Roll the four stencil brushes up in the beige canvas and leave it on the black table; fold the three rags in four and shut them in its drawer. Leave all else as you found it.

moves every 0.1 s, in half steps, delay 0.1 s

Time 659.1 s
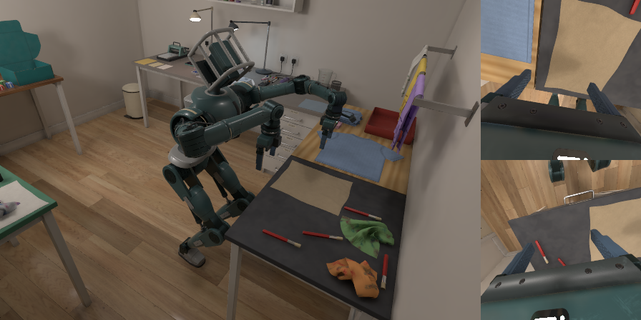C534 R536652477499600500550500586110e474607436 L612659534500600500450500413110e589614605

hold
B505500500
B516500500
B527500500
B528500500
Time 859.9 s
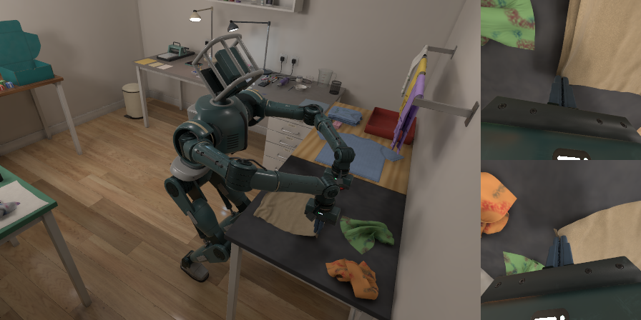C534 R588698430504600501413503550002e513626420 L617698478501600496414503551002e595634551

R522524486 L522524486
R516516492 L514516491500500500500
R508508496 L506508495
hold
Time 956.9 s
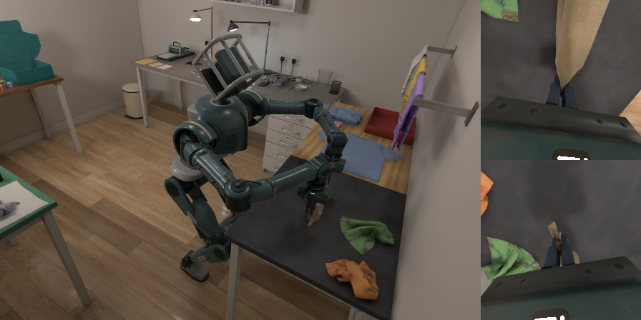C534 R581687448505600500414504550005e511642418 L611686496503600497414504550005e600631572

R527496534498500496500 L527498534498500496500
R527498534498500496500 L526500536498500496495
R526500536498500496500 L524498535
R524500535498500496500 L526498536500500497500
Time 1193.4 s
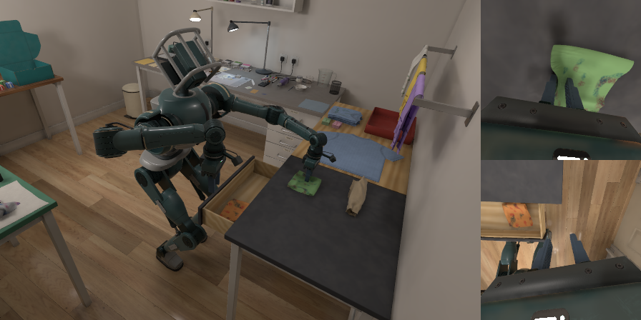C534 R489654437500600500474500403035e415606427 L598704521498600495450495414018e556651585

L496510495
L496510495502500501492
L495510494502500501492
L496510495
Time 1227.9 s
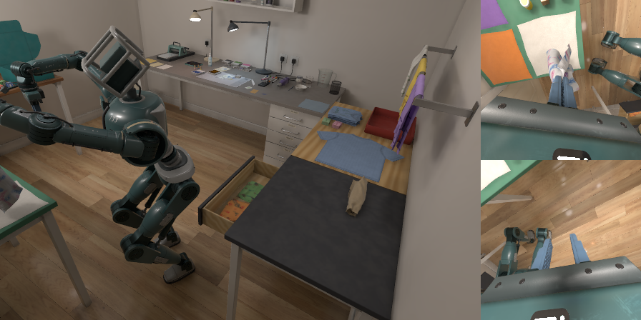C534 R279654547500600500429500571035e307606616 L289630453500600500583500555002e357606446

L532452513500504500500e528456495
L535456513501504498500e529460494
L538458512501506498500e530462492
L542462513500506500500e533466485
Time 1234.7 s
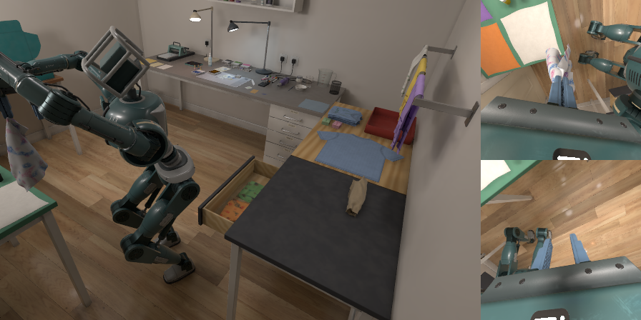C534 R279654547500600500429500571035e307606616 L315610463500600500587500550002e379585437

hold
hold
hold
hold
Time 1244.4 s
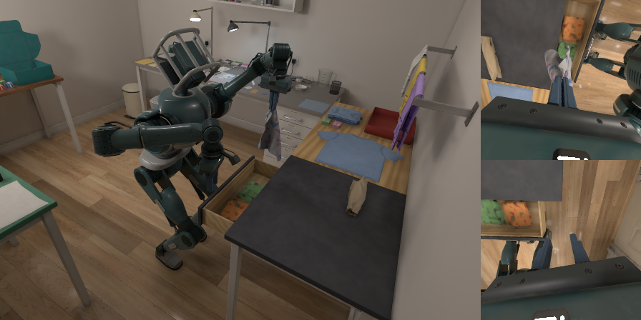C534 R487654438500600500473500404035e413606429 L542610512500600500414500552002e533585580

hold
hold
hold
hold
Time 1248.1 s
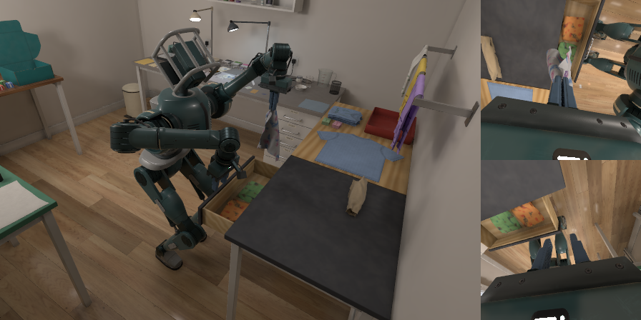C534 R493657444484596522436508423035e427603430 L542610512500600500414500552002e533585580

R517506514514528515500
R516506516515528513500
R516506516515530513500e521516495
R517506517512530514500e521516495
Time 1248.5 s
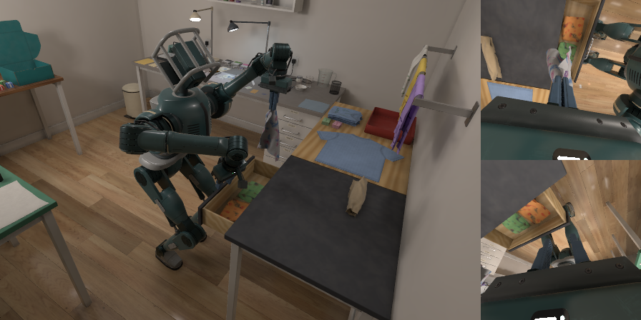C534 R497659448480591537420507440035e433605430 L542610512500600500414500552002e533585580

R517506517512528514500
R516504519514528515500
R516504516515528513500
R517504517517528510500
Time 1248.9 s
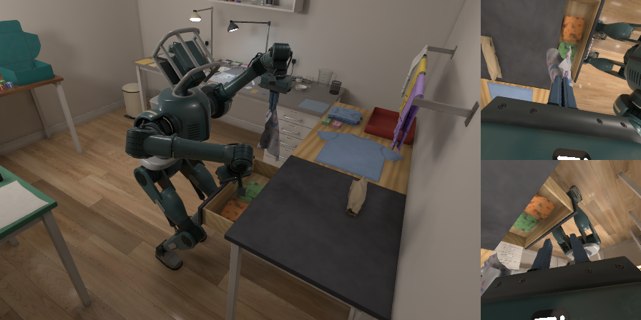C534 R501660452480584550409502460035e437607429 L542610512500600500414500552002e533585580

R516504519519526504500
R516504519523526499500
R516504519524526498500e483536483
R519504518524526498500
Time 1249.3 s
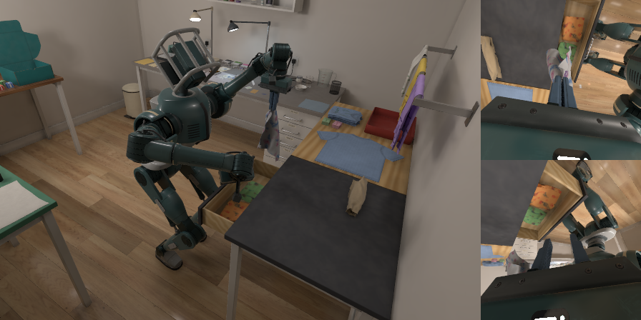C534 R504661456489575565402504479035e435612427 L542610512500600500414500552002e533585580

R518504520525526496500
R518502520525524496500
R518502520524524498500
R519502521524526498500
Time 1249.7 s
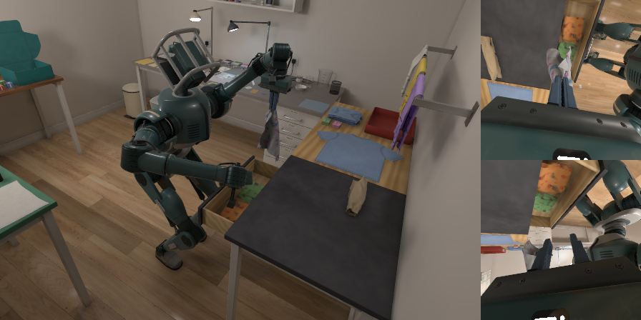C534 R508661460505562579400508500035e431618424 L542610512500600500414500552002e533586580

R519502521524526498500
R519502521524526498500
R518504523524526498500
R518502523524526498500
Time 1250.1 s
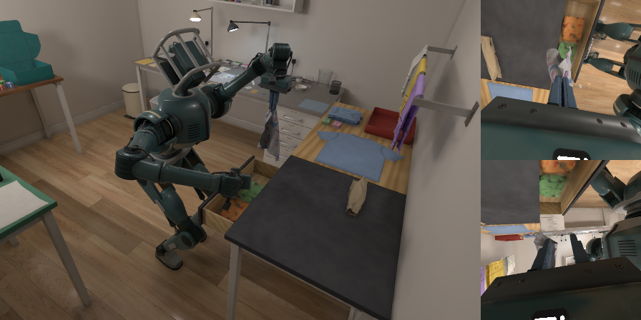C534 R513662465522547586403508521035e426623423 L542610512500600500414500552002e533586580

R518502523524524498500
R518502523524524498500
R518502520522524496500
R516502519521522498500
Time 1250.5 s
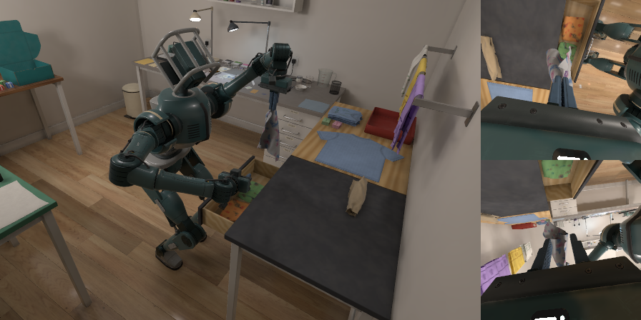C534 R517662470539530587408504540035e421628422 L542610512500600500414500552002e533586580

R511500515516516499500
R507500510510510500500
R504500505506506499500
R502500501
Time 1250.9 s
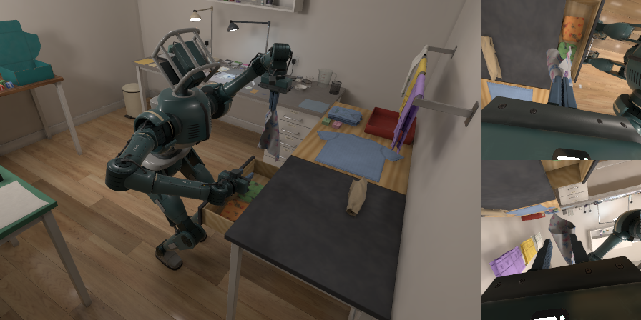C534 R519663473549521585413500550035e419631421 L542610512500600500414500552002e533586580

hold
hold
L500500500500490500500
L500500500500482500500
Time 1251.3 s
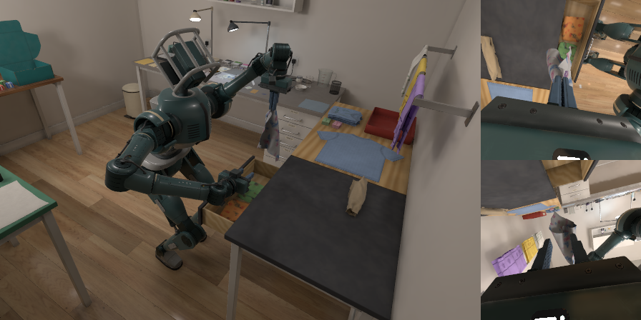C534 R519663473549521584414500551035e419631421 L542610512500600500413500549002e533585580

L500500500500474500500
L500500500500468500500
L500500500500466500500
L500500500500464500500
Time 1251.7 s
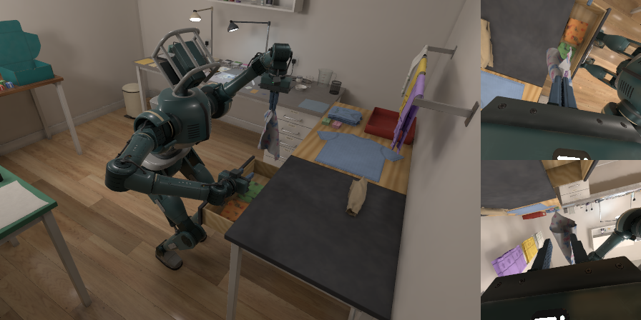C534 R519663473549521584414500550035e419631421 L542610512499600500403499525002e533585580

L500500500500464500500e490490503
L500500500500466500500
L500500500501466498500
L500500500501466498500
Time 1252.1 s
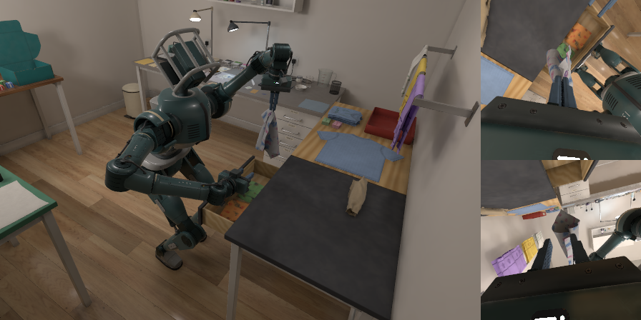C534 R519663473549521584414500550035e419631421 L542610512500600500400500502002e531583580

L500500500498466499500
L500500500498464499500
L500500500500464500500
L500500500500466500500e492490501
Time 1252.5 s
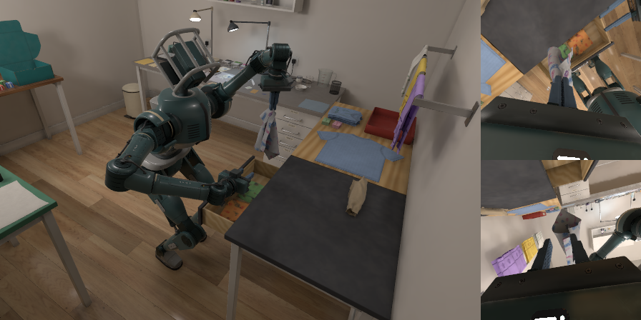C534 R519662473549521584414500550035e419631421 L542610512500600500403500475002e530582581

L500500500500466500500
L500498500500466500500
L500500500500466500500
L500500500500464500500
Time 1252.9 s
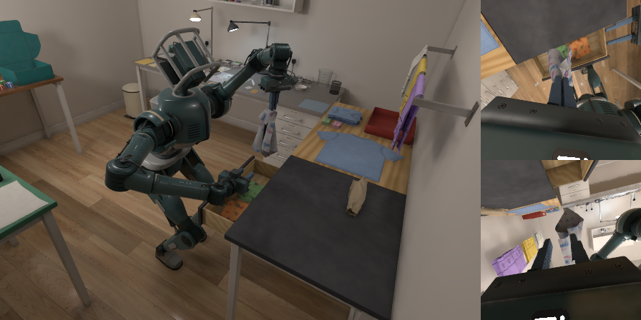C534 R519663473549521584414500550035e419631421 L542610512500600500413500451002e529581581

L500500500500464500500
L500500500500466500500e489492502
L500500500500466500500
L500500500500466500500
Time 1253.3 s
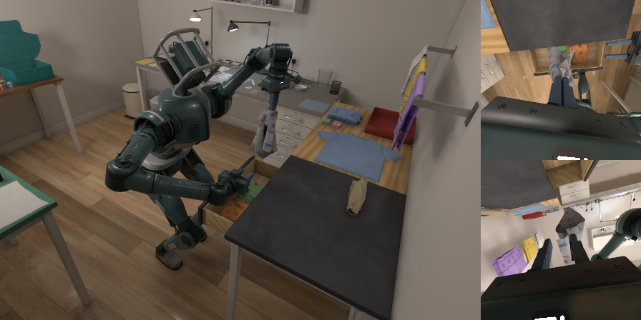C534 R519663473549521584414500550035e419631421 L542610512500600500429500430002e527580581

L500500500500466500500
L500500500500466500500
L500500500501466498500
L500500500501466498500e489490502
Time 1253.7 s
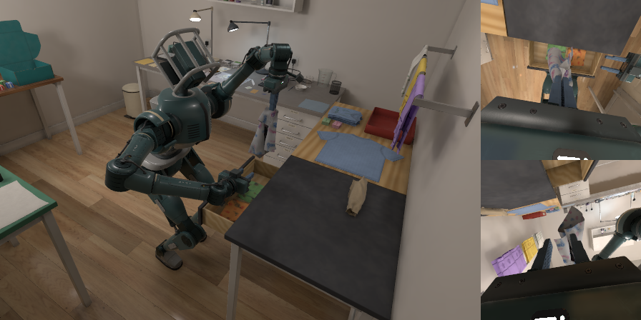C534 R519662473549521584414500550035e419631421 L542610512500600500449500414002e526579581

L500500500500464500500
L499500502500464500500
L500500500498466499500
L500500500498466499500
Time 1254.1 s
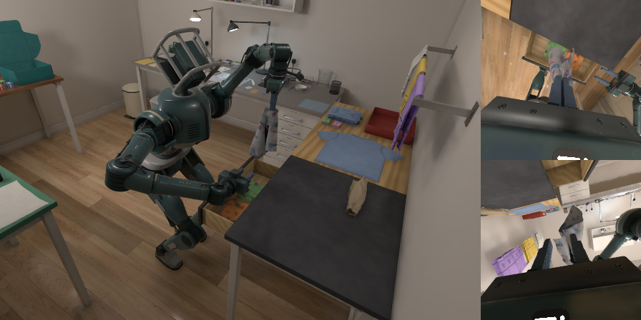C534 R519663473549521584414500551035e419631421 L542610512500600500474500403002e524577581

L500500500500466500500e488494499
L500500500500466500500
L500498500500464500500
L500500500500464500500
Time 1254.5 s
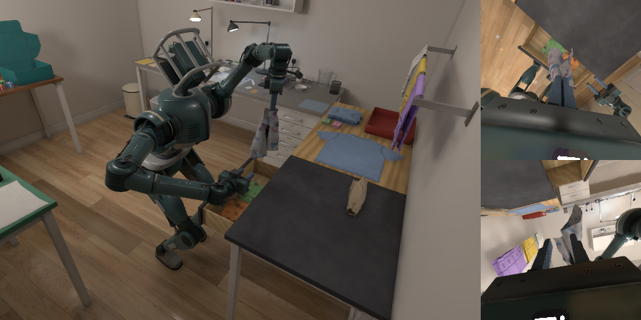C534 R519663473549521584414500550035e419631421 L542610512500600500500500400002e522576581

L500500500500466500500e506504499
L500500500500466500500
L502500501500466500500
L500500500500466500500
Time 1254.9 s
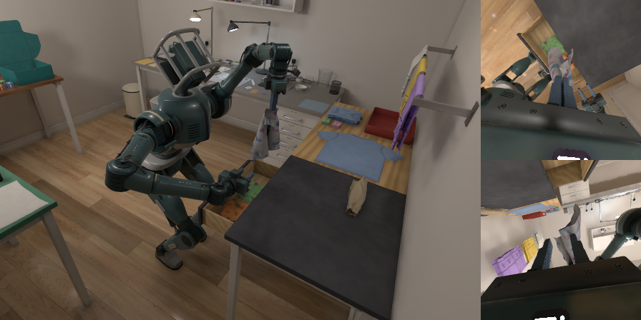C534 R519662473549521584414500550035e419631421 L542610512500600500530500404002e522576581

L498500499500468500500e506504499
L500500500500472500500
L502500501500478500500
L500500500500484500500
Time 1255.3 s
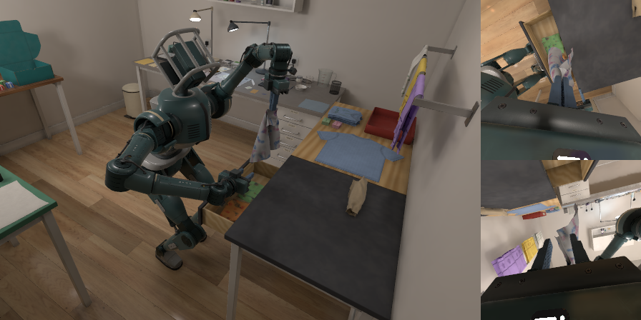C534 R519662473549521584414500550035e419631421 L542610512500600500548500412002e523576581

L498500499
hold
hold
hold
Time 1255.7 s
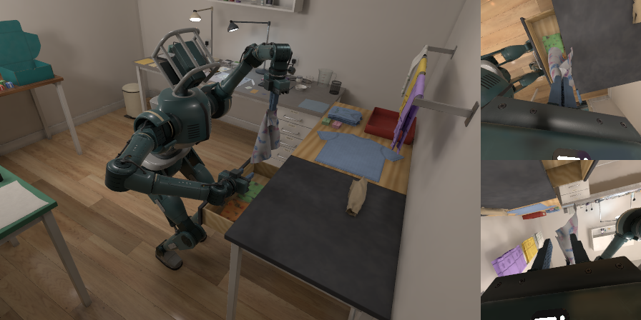C534 R519662473549521584414500550035e419631421 L542610512500600500549500413002e523576581

hold
hold
hold
hold
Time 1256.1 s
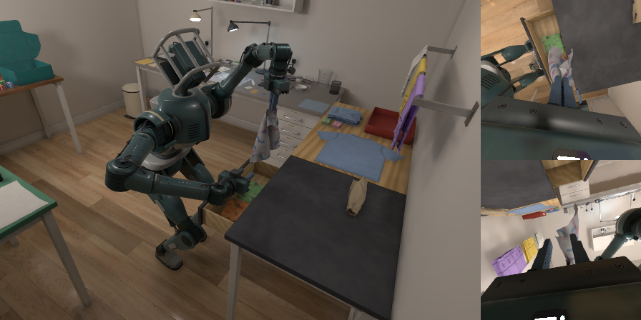C534 R519663473549521584414500550035e419631421 L542610512500600500549500413002e523576581

hold
hold
hold
hold
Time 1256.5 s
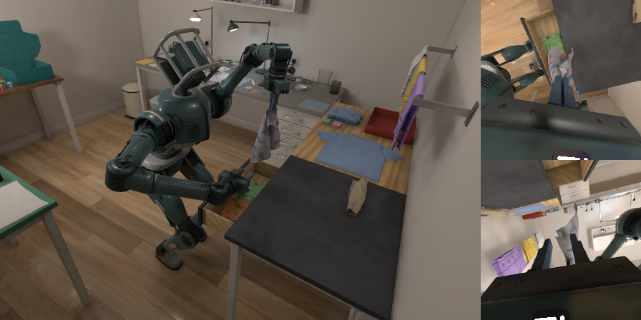C534 R519663473549521584414500550035e419631421 L542610512500600500549500413002e523576581

hold
R502498501 L500500500500506500500
R505496504 L500500500500514500500
R506494505 L500500500500522500500
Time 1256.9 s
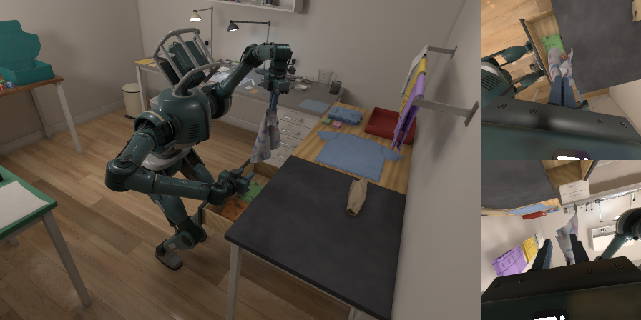C534 R520662474549521584414500550035e420631421 L542610512500600500542500409002e523577581

R506492505 L500500500500526500500
R508492506 L500500500500528500500
R508492506 L500500500500530500500
R508492506 L500500500500530500500
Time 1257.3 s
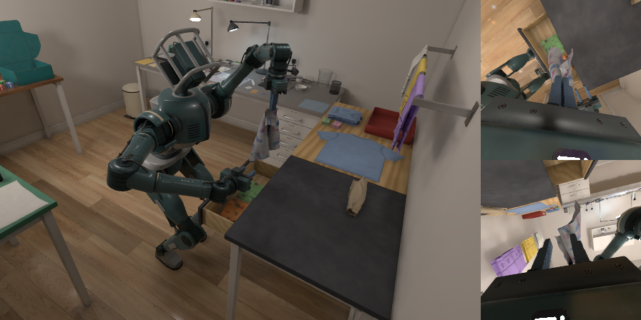C534 R521661475549521584414500550035e421630421 L542610512500600500524500403002e525578581

R508492503 L502500501500530500500
R508492503 L500500500500530500500
R506492505 L500500500500528500500e501500498
R508492506 L500500500500528500500
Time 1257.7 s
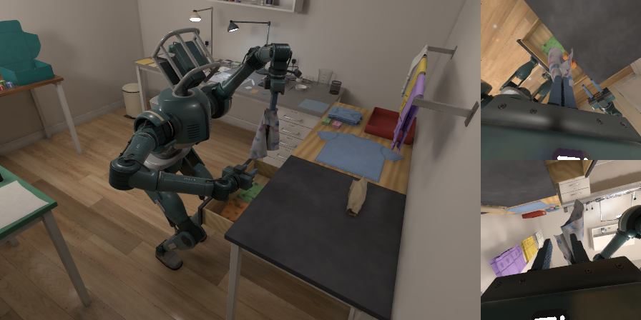C534 R523659475549521584414500551035e423629422 L542610512500600500502500400002e526579581

R508492506 L500498500500530500500
R508492506 L500500500502530501500
R506494505 L500500500500528500500
R506494505 L500500500500528500500
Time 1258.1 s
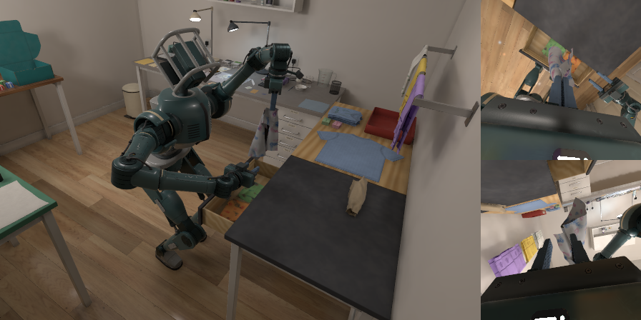C534 R524657477549521584414500550035e424629422 L542610512500600500480500402002e527580581

R506492505 L500500500500530500500
R506492505 L500500500500530500500e501500498
R508492506 L500500500500530500500
R508492506 L500500500500528500500
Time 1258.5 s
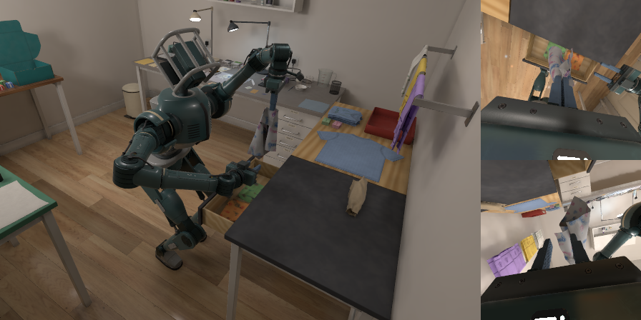C534 R526655478549521584414500550035e426628422 L542610512500600500459500409002e528581581

R508492506 L500500500500528500500
R506492505 L500500500500530500500
R506492505 L500500500500530500500
R508492503 L500500500502528501500
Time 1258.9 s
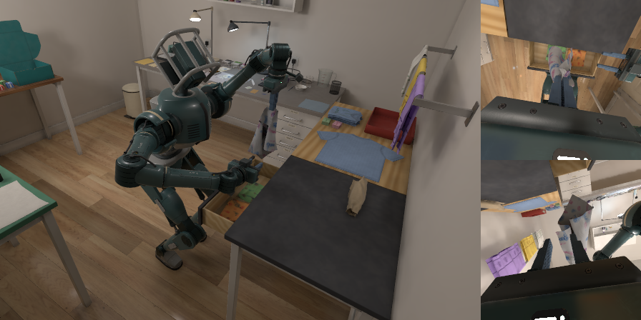C534 R527654479549521584414500551035e427627422 L542610512501600500440500420002e530582581

R506492505 L500498500502528501500
R506492505 L500500500500526500500
R506494505 L500500500500524500500e499498502
R505496504 L500500500500520500500
